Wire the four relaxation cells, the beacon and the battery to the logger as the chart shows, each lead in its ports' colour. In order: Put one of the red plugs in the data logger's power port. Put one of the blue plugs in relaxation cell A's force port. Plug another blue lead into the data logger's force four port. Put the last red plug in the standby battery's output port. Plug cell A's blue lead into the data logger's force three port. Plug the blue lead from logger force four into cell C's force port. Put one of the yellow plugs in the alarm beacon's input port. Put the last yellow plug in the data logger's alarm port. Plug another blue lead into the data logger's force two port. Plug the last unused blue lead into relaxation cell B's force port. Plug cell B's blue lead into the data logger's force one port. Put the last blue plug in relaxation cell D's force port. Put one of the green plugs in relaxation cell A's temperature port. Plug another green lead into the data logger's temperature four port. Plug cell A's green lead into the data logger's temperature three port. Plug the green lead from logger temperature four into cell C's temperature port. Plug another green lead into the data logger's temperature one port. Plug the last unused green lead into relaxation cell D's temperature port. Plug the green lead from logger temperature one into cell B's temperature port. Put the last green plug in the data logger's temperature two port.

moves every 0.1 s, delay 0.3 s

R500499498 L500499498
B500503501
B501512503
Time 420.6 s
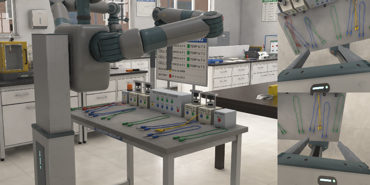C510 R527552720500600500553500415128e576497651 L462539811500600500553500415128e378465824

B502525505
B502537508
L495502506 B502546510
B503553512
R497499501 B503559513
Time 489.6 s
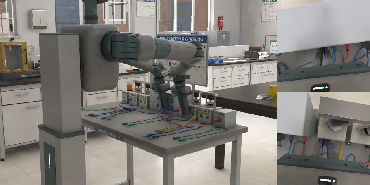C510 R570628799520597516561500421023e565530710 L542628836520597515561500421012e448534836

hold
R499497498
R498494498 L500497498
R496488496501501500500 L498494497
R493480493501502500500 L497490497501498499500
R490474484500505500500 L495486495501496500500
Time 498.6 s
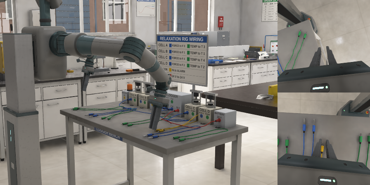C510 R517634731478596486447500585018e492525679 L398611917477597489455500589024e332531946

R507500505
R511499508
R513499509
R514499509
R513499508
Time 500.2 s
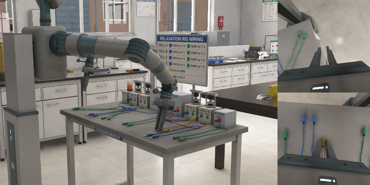C510 R525637736478597486447500585018e497526687 L399611917477597489455500589024e332531946

hold
hold
hold
R499499500500500499510
R499499500500500499506
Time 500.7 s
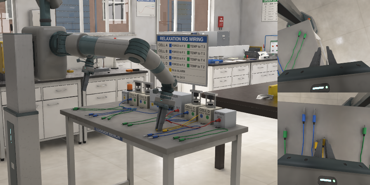C510 R525637736478596486447500585011e497526687 L399611917477597489455500589024e332531946

hold
hold
R500499500
R502499501
hold
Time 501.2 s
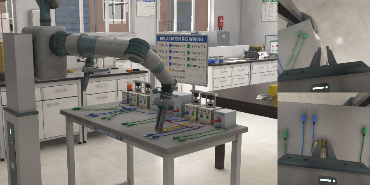C510 R525637736478597486447500585017e497526686 L399611917477597489455500589024e332531946

R502499501
hold
hold
hold
R498499500500500500483
hold
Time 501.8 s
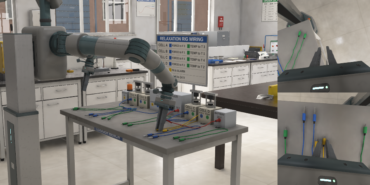C510 R526637736478597486447500585017e497526687 L399611917477597489455500589024e332531946

hold
hold
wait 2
R499496500
R499493502500499500500
R497487506500497500500
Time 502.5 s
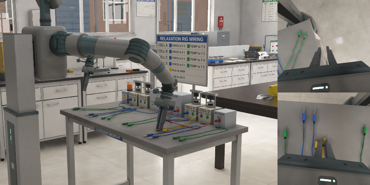C510 R526637736478597486447500585011e497526687 L399611917477597489455500589024e332531946

R494483512500495500500
R490481520500491500500
R486481529500487500500e509493515
R482481539500482500500e514491524
R478481548500478501500
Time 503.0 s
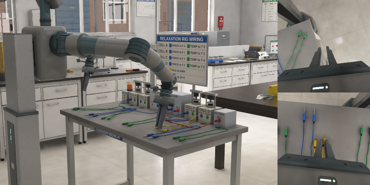C510 R525633738479597486444500583011e497526687 L399611917477597489455500589024e332531946

R473482557500473501500
R470483565500468501500
R467485574500463500500e526494566
R465487580500459500500e526493578
R463488584500456500500e523493587
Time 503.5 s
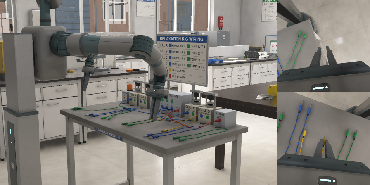C510 R517626756483597480423500564011e502523696 L399611918477597489455500589024e332531946

R462489585500455500500e518496592
R462491586500454501500e511498596
R462493587501453501500e505499597
R463494587501453501500e497497598
R463495587501453500500
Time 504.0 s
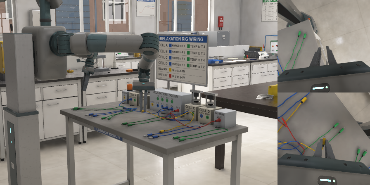C510 R503622789497596473401500511011e512520726 L399611918477597489455500589024e332531946

R464496587501453500500
R464497588501453500500
R464498588501454500500
R464499588501454500500
R465500588501453500500e466501574
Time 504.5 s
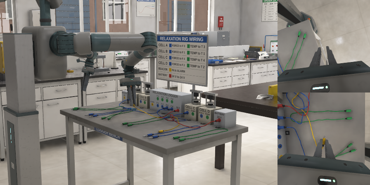C510 R489620824513596477415499448011e511519764 L398611918477597489455500589024e332531946

R466501588501453500500
R467502588501453500500
R468503588501453500500
R470505588501454500500
R472506588502456500500
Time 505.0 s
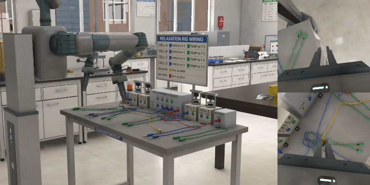C510 R475620860524596489463499407011e498520796 L398611918477597489455500589024e332531946

R475507585502459500500
R479507581502462500500
R484508573502467500500
R490508566502472500500
R497509556502477500500
